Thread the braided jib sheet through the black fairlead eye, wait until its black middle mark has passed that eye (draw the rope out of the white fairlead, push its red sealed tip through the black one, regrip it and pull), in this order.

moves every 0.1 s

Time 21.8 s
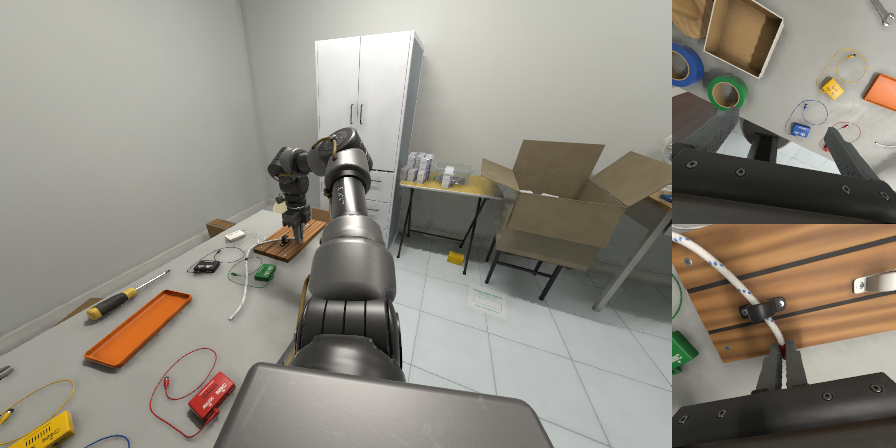C528 R464617427500600500540500592007e501532381 L380555247500600500513500599110e437489198 E418528

R550496509500494500500e529490495
R550498514500490500500
R548499519500489499500
R547500522500488499500
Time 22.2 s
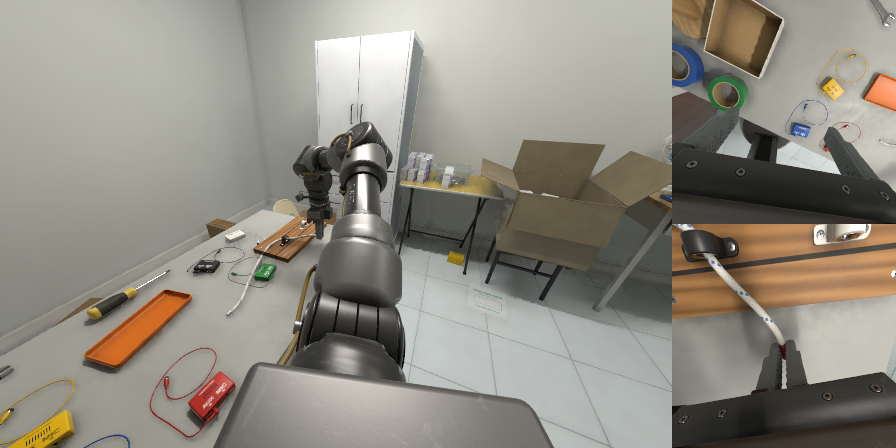C528 R483616433500600500528500596007e511529379 L380555247500600500513500599110e437489198 E418528

R546500524500489499500
R547501524500489500500
R546502523501489500500
R547504523501489500500
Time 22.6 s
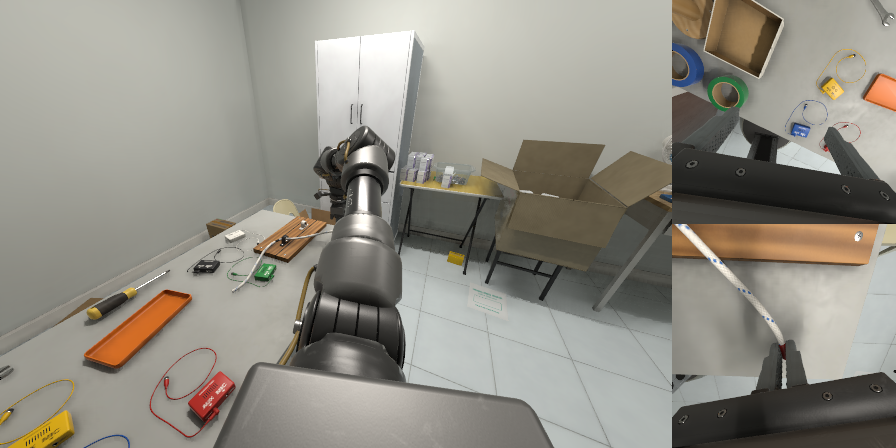C528 R498617442500600500515500599007e513531380 L380555247500600500513500599110e437489198 E418528

R546509521501492500500
R544515518500495499500
R537518513
R530517509
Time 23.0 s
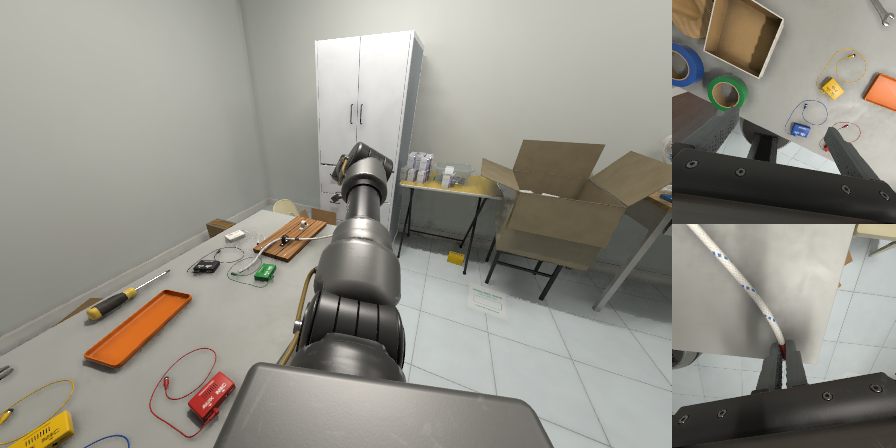C528 R514621449500600500507500600007e513539382 L380555247500600500513500599110e437489198 E418528

R517510505
hold
hold
hold
